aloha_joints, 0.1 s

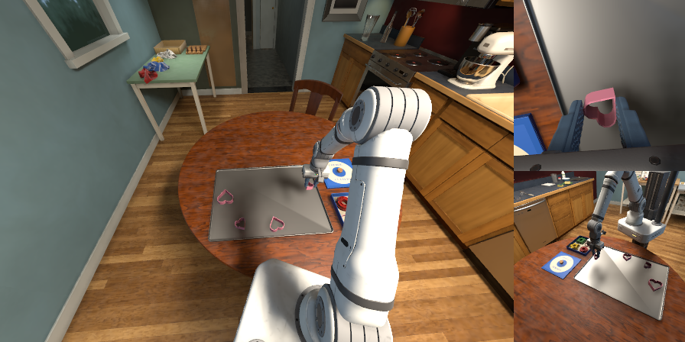R joints -10 38 108 0 34 -5, 565 93 840, 0 0 -100, -28 96 0, 33. Torso joints 488. Base. Camera -2 176 1517, 62 22 -75, 33 -94 0
[-0.182, 0.665, 1.887, -0.003, 0.590, -0.094, 0.30, 0.488, 0.000, 0.000, 0.000]

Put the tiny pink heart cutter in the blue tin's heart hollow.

[-0.090, 0.623, 1.981, -0.013, 0.536, -0.347, 0.26, 0.488, 0.000, 0.000, 0.000]
